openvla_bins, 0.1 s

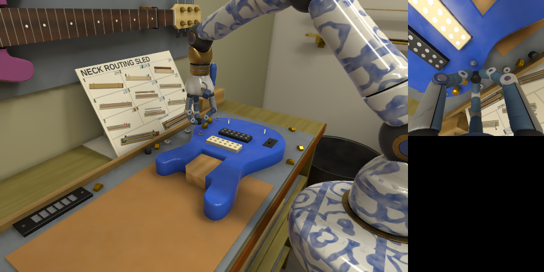R -17 -54 876, -3 89 46, -96 -15 23, 15, tips 0 -16 145, 13 7 146, -14 8 146. Base. Camera 459, 3 -89 -45

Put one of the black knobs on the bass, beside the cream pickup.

129 130 127 129 127 127 1 128 128 128 128 128 128 128 128 128 128 128 128
